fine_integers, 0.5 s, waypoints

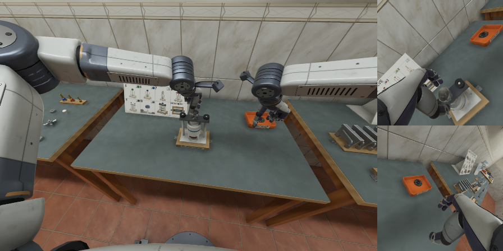R 526 -278 192, 0 0 -100, 44 -90 0, 66, tips 15 6 124, 24 87 125, 6 87 125, -10 40 66, -21 39 59. L 568 2 203, 0 0 -100, -97 25 0, 55, tips 15 -12 124, 24 -82 125, 6 -82 125, -10 -40 66, -21 -39 58. Base. Head 3 45. Camera 132 5 542, 71 4 -70, 6 -100 0
52592,-27812,19247,30561,7135,12,6553,1462,630,12398,2350,8679,12518,643,8687,12508,-952,4002,6566,-2111,3884,5948,56843,218,20340,19239,-24823,-6,5451,1538,-1206,12399,2365,-8161,12524,628,-8153,12520,-984,-3985,6620,-2127,-3899,5831,0,0,0,556,7812

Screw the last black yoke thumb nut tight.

52544,-27797,19282,30560,7134,19,6549,1469,638,12401,2348,8697,12517,624,8720,12511,-957,3993,6557,-2179,3965,5868,56801,7092,22380,19849,-24370,7,6463,1532,-673,12399,2365,-8662,12524,628,-8653,12520,-987,-3986,6650,-2156,-3906,5938,0,0,-2,536,7808
